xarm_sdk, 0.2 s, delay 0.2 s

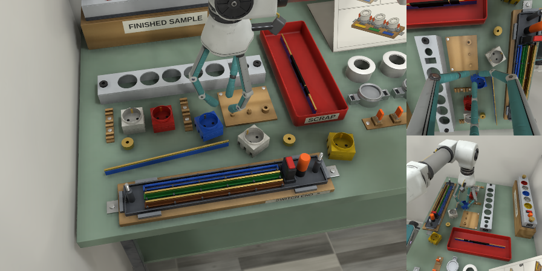R 607 -29 70, 0 0 -100, -77 63 -1, 26, tips 0 -19 199, 17 10 199, -16 10 199. Camera 125 138 645, 58 -14 -80, -27 -96 -2
arm.set_servo_cartesian([606.9, -28.9, 70.1, -179.6, 0.0, -129.3])
arm.set_gripper_position(126)
arm.move_thumb(0.0, -19.5, 199.3)
arm.move_index(16.6, 10.1, 199.1)
arm.move_middle(-16.3, 10.3, 199.1)

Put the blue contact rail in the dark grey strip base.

arm.set_servo_cartesian([563.0, 69.0, 62.9, -179.9, -0.1, -100.6])
arm.set_gripper_position(129)
arm.move_thumb(0.0, -19.2, 199.1)
arm.move_index(17.0, 10.2, 199.2)
arm.move_middle(-15.9, 10.2, 199.1)
